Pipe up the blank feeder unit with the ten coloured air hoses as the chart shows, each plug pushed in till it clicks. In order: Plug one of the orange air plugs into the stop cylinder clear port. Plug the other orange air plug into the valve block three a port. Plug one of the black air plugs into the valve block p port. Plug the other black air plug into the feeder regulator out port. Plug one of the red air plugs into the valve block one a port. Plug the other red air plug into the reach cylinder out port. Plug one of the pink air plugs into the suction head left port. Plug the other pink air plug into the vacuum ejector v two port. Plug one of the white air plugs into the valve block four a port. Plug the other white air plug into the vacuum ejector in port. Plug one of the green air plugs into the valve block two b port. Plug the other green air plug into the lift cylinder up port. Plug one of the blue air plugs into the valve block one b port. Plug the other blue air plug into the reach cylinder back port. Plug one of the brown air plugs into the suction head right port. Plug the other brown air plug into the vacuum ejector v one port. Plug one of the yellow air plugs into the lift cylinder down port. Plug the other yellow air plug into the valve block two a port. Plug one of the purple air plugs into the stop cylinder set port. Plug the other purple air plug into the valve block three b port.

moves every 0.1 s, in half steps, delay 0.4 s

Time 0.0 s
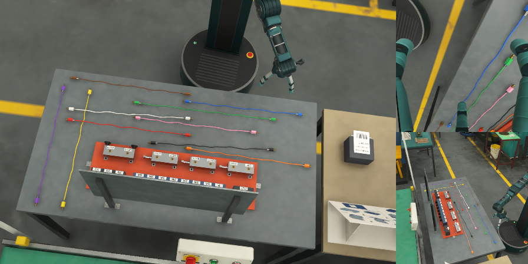C568 R612954503500600500478500402148t500416653i573542653m427542653e589877546

hold
R503498490497500498500t500506500i495497500m505497500
R509494475489502496500t500512500i490494500m510494500
R513488459482502495500t500511500i490494500m510494500
R517482450476502494500t500509500i491495500m509495500
R517480448474504493500t500506500i491495500m509495500e501522503
R517478448475504491500t500505500i491495500m509495500e500524504
R517476448475504491500t500505500i491495500m509495500
R516472447474504493500t500507500i491495500m509495500
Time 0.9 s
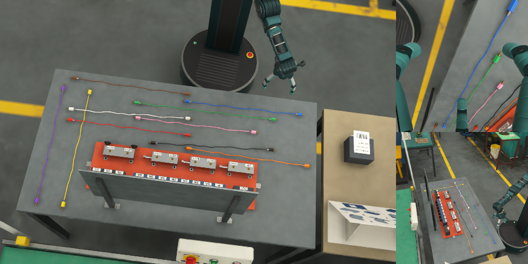C568 R615951495504599488477489403126t500429653i561535653m439535653e589878546

R517468450474504493500t500508500i491495500m509495500
R516468454475502491500t500508500i490494500m510494500
R516464454475502491500t500508500i490494500m510494500
R514462455475504491500t500508500i490494500m510494500
R513460457475504491500t500508500i490494500m510494500
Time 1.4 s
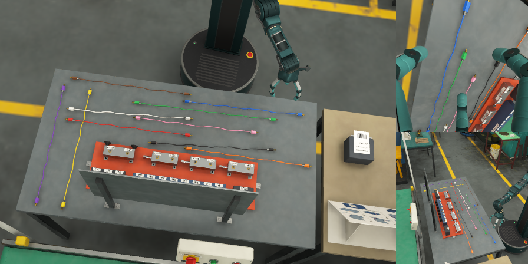C568 R619945482509594468472471408101t500437653i549529653m451529653e588881547

R511460460475502491500t500509500i489494500m511494500
R510458465477502492500t500512500i489494500m511494500
R509462471479502493500t500512500i489493500m511493500
R505474482487502495500t500513500i493496500m507496500
Rt500513499i494497499m506497499
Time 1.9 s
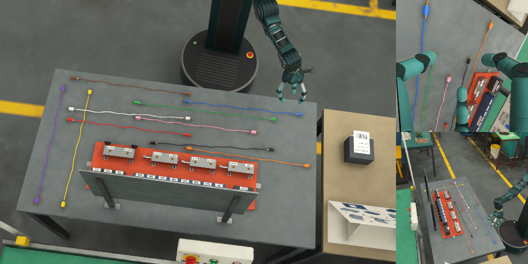C568 R623933468516582445466453419067t500451653i533519653m467519653e588885548

Rt500513499
Rt500504499i493496498m507496498
R500500500i499500500m501500500
Rt500503500
R492500507496500500500t500510497i491495496m509495496
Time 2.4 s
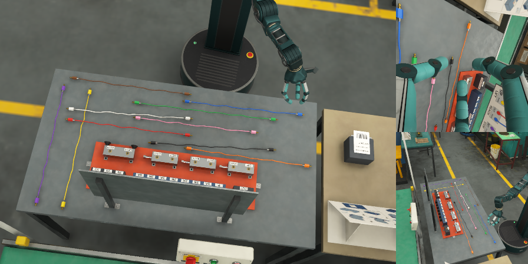C568 R625928464518576437463446424036t500472652i522513652m478513652e588887548

R476500519494502499500t500501500i501500500m499500500
R456502533490502497500t500501500i497498499m503498499
R442502543484504496500t500498502i505503502m495503502
R431504551480504496500
R424504558475506495500
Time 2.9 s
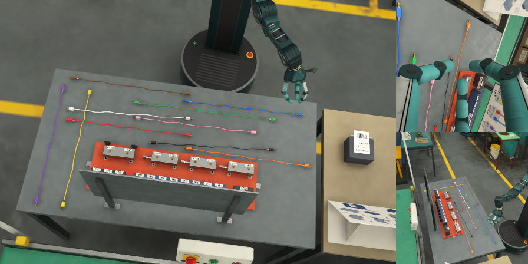C568 R622928465518574435463444426021t500479650i515509650m485509650e586893550

R418502564472506493500
R415502567472506493500
R416504565472506493500
R419504560473506494500
R427502553480506496500
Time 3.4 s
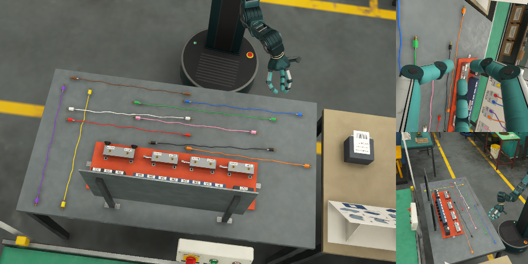C568 R604928479518559421457433440030t500477652i520512652m480512652e575920566

R442502543488504498500
R460502530494502499500
R481502514
hold
R501500498
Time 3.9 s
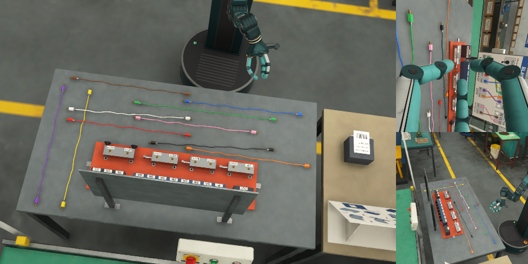C568 R584927494517541410451425456030t500477652i520512652m480512652e564936586

hold
hold
hold
B500500506
B500500517
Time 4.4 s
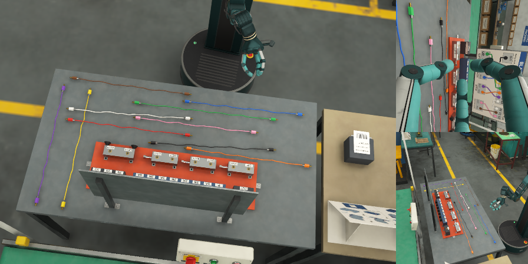C568 R582927496517540410451424457030t500477652i520512652m480512652e563937588

B500500533
R503500499 B500500546
R504500500 B500500558
B500500566
R502500501 B500500572
B500500575
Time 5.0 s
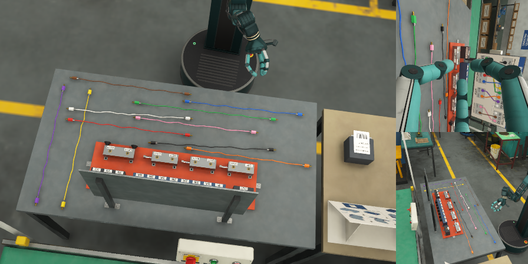C568 R591927497523540411453424454030t500477652i520512652m480512652e568937588

B500500574
B500500571
B500500564
B500500554
B500500542
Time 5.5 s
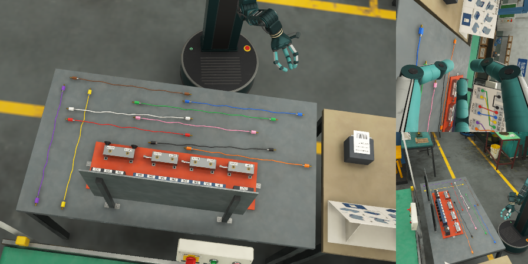C568 R629928508544540420467424444030t500477652i520512652m480512652e583937590

B500500529
R497500498 B500500514
B503500502
R497500498 B509500495
B517500490
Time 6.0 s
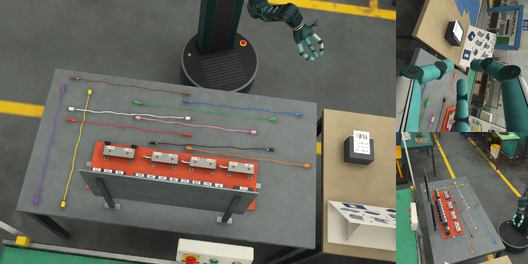C568 R656928524560540430479424438030t500477652i520512652m480512652e593937594

R500502496500500500500 B526500486
B534499482
B542499479
B548499477
R500502496 B554499474
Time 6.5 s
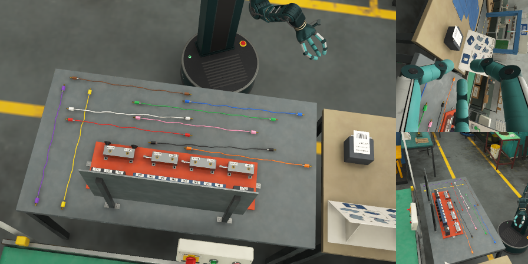C568 R656927519560540430479424439030t500477652i520512652m480512652e594937587

B559498471
B564498468
R497500496 B568498467
B570498466
B572498465
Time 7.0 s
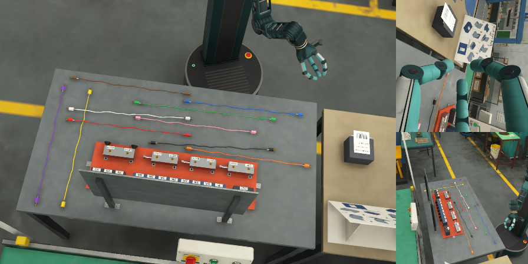C568 R652927488553540425473424441030t500477652i520512652m480512652e596937560

B572498465
B571498465
B569498465
B567498466
B564498469
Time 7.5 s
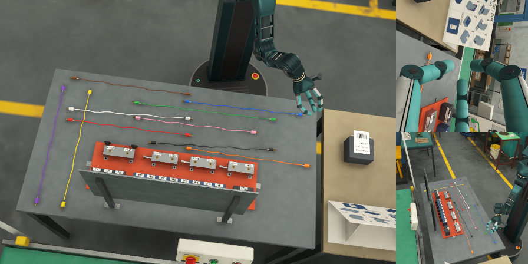C568 R640927442543540419466424444030t500477652i520512652m480512652e594937520

B559498471
B554498474
B548499477
B541499482
R502498505 B533499484
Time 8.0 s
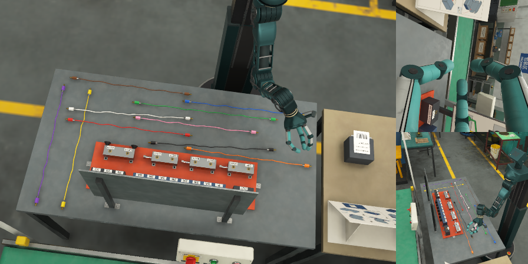C568 R624928399533540414459424449030t500477652i520512652m480512652e588937484

B525499488
R502498505 B517499492
B509499497
hold
hold
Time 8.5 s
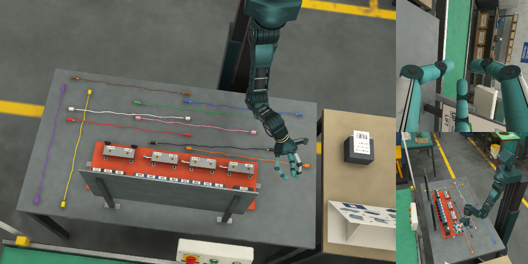C568 R611928374526540412455424452030t500477652i520512652m480512652e582937463

R501498503
hold
hold
R484504505500506496500 B500500500
R465506513503512490500
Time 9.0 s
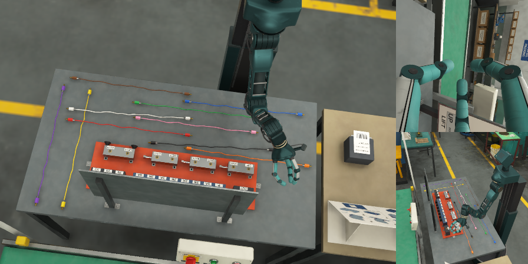C568 R609928371526540412455424453030t500477652i520512652m480512652e582937461

R450506520504518484500
R441506524504524481500
R435510526505528478500
R436512524506528476500
R440510522505530478500
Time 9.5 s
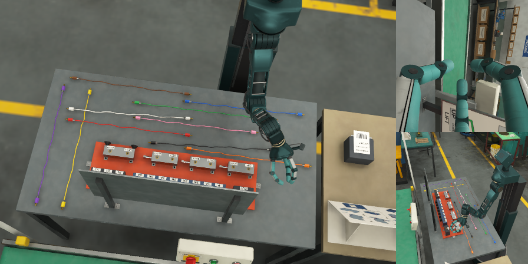C568 R605928373522540411449427454030t500477652i520512652m480512652e579938465

R444508522504530477500
R446508523504530477500
R446508523506530476500
R449508522506530476500
R452506521505528478500
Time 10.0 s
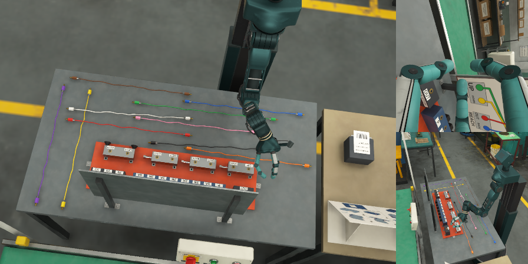C568 R588931379507541409425442468030t500477652i520512652m480512652e575942475

R452508521505530478500
R454506520504530477500
R454506520505530475500
R454506520506530476500
R454506520505528478500
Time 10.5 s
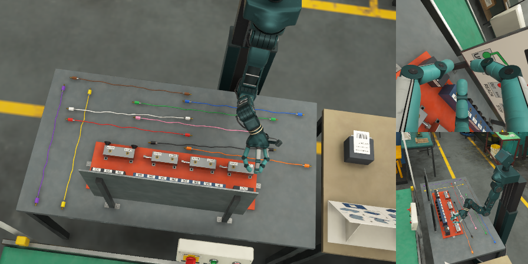C568 R573933385492546412408462488030t500477652i520512652m480512652e573944483

R457506520505528478500
R457506520505530478500
R457504520505530478500
R458504522505530478500
R458506522506530476500
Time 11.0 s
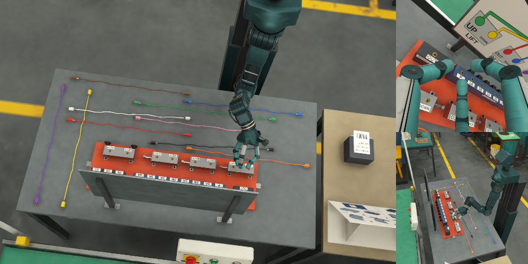C568 R562935390481553417402481510030t500477652i520512652m480512652e573944487

R458506522506530476500
R456504521505530478500
R456504521505530478500
R458506522504530477500
R458506522504530477500
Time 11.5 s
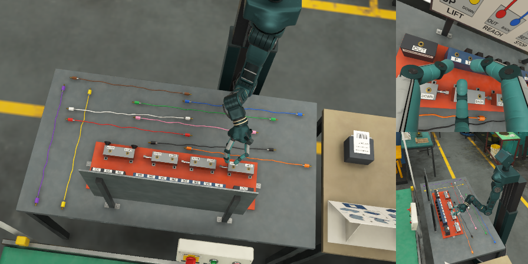C568 R549937397472564428408503539030t500477652i520512652m480512652e572945489

R459504525506530476500
R457504524506530476500
R457504524505528478500
R456506526505528478500
R456506526508530477500
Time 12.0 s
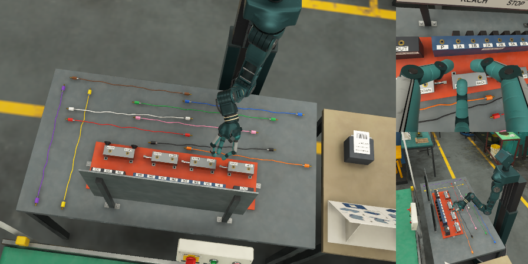C568 R538938403468572438422518560030t500477652i520512652m480512652e571944489

R455506528508530477500
R455508528505530478500
R454510529505530478500
R455512532505530478500
R456516535505528478500
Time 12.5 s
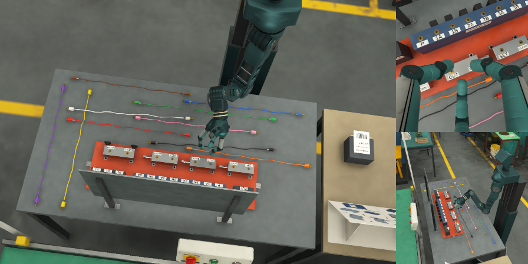C568 R526940411471583453450529581030t500477652i520512652m480512652e565943486

R460524535505528478500
R471532536505530478500
R484544537506530476500
R502554533506530476500
R516564525507528479500
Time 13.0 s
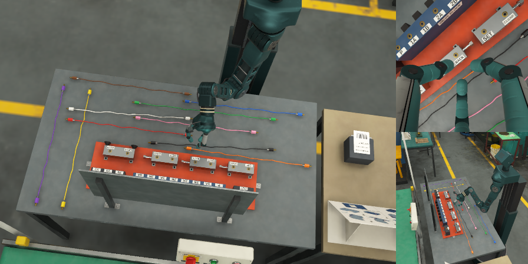C568 R514944420479591464480532592030t500477652i520512652m480512652e561943486

R518568517506526481500
R516570509504522484500
R508560502502512492500
R501544498501504498500
R499522497
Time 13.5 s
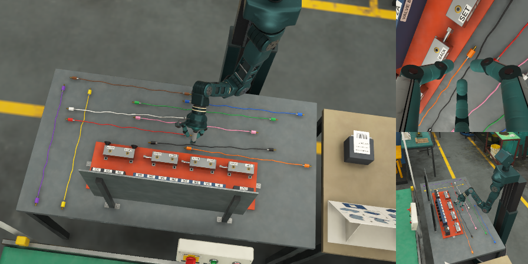C568 R513956428490595472510529595030t500477652i520512652m480512652e565944490

R501508498
hold
hold
R500498500502494505500
R501498498503490511500
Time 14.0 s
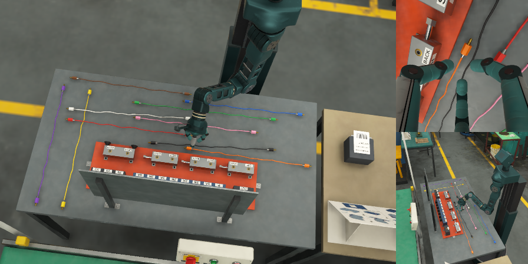C568 R515970429494597475521526594030t500477652i520512652m480512652e571945494

R501498498506484517500
R501500498508480523500
R501500498509476525500
R501500498509476525500
R504500497510474526500
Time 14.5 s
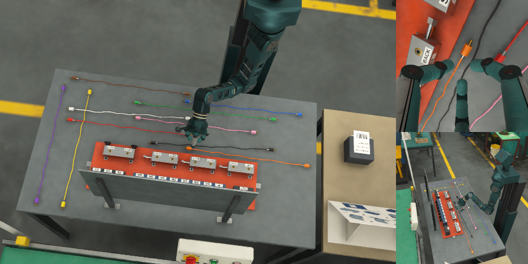C568 R515970428490597476515525596030t500477652i520512652m480512652e572945494

R503500499510474526500
R501500498510474526500
R501500498510474526500
R501500498510474526500
R501500498509474525500
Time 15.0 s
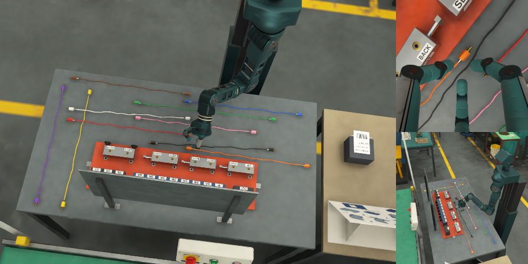C568 R515969428472594481488517598030t500477652i520512652m480512652e575945496

R501500498509474525500
R503502499511474525500
R503502499511474525500
R501500498511474525500
R500500500511474525500
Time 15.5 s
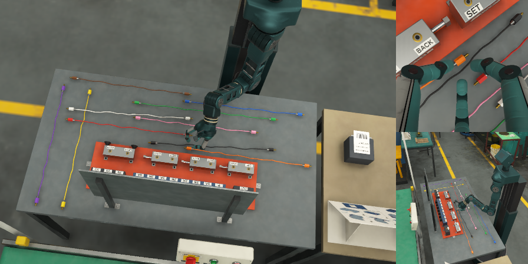C568 R514969428456588480465503593030t500477652i520512652m480512652e577945498

R503500499511472525500
R500502500511472525500
R500502500511474525500
R502502501512474523500
R501500498512474523500
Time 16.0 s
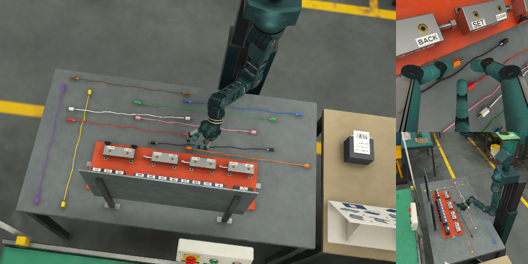C568 R514969427440576476443481580030t500477652i520512652m480512652e580945501

R501500498511472525500
R500502500511472525500
R499502502512474523500
R500500500514474524500
R500500500514472524500
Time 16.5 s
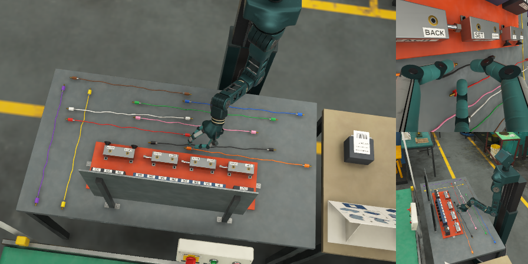C568 R514969427431565467432459560030t500477652i520512652m480512652e583945504

R500500500512472523500
R499502502513474521500
R498500499513474521500
R498500499514472524500
R500500500514472524500
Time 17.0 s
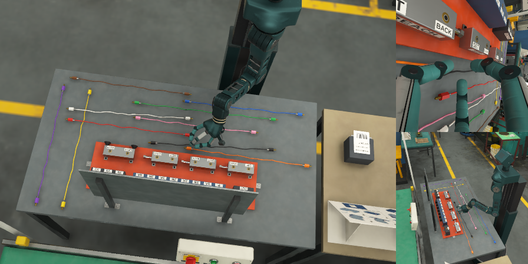C568 R514969426428555457431439539030t500477652i520512652m480512652e584945506

R500502500513472521500
R500502500513472521500
R497500501515472522500
R497500501515472522500
R498500499515472522500
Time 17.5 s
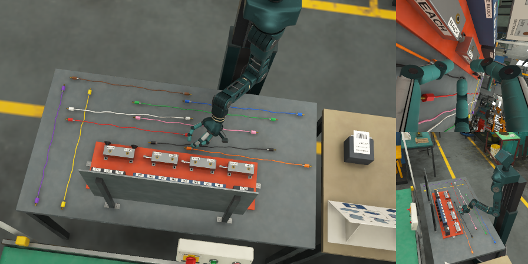C568 R514969426431545444440420510030t500477652i520512652m480512652e586944508

R498500499516472520500
R498500499514474519500
R498500499513474518500
R500500500509484512500
hold
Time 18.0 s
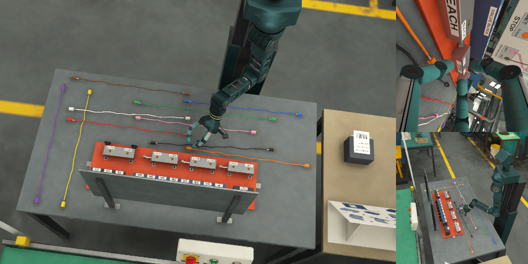C568 R514969426438540433456411487030t500477652i520512652m480512652e587944508

hold
R500500500500500500500
hold
hold
R497500501507488508500
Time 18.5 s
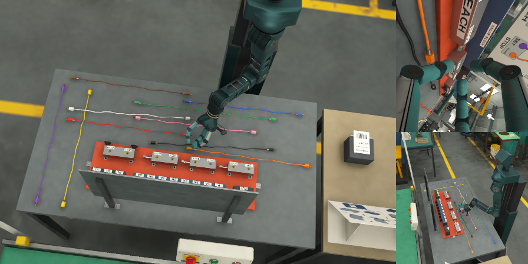C568 R514969425445540427471408472030t500477652i520512652m480512652e587944507

R497498501514476517500
R498498499516472520500
R498498499516472520500
R498500499516472520500
R498500499515470518500
R498498499517470519500
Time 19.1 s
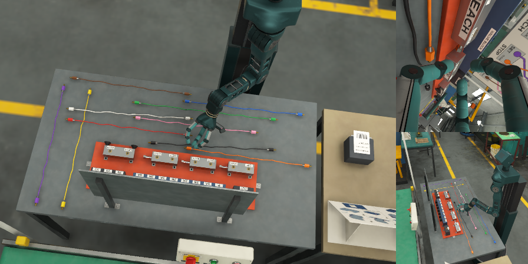C568 R514969425452541422485409462030t500477652i520512652m480512652e586944506

R498498499517472519500
R498498499517472519500
R497500498517472519500
R497498496517472519500
R498498499518472517500
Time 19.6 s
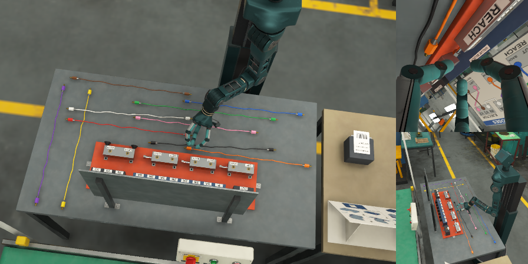C568 R514969425466546418513416448030t500477652i520512652m480512652e584945504

R498498499518470517500
R497498498518470517500
R499498497516470516500
R499498497516472516500
R498500499518472517500
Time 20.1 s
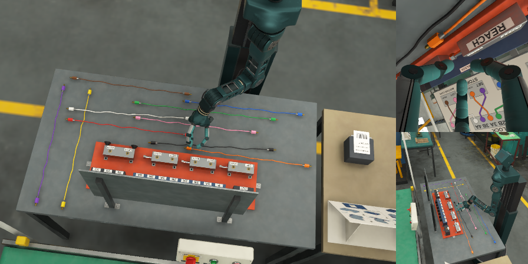C568 R513968425480555419541429443030t500477652i520512652m480512652e581945501

R497498496518470517500
R497498496519470515500
R499498497519470515500
R499498497519472515500
R499500497519472515500
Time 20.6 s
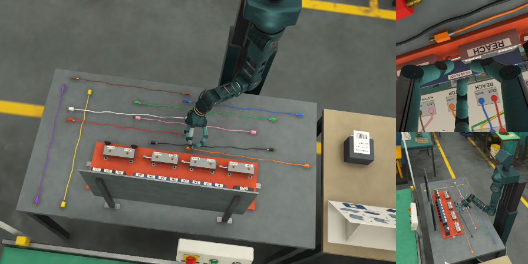C568 R513968424493565425566447447030t500477652i520512652m480512652e576945497

R499498497519470515500
R499498497520470513500
R497498496520470513500
R497498496520470513500
R500498496520470513500
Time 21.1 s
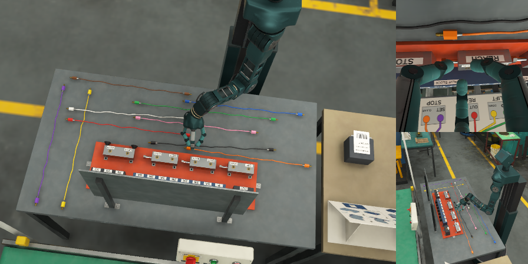C568 R513969424501577436584464459030t500477652i520512652m480512652e573945494

R500498496520472513500
R499498497520472513500
R500498496521470512500
R500498496521470512500
R500500496521470512500
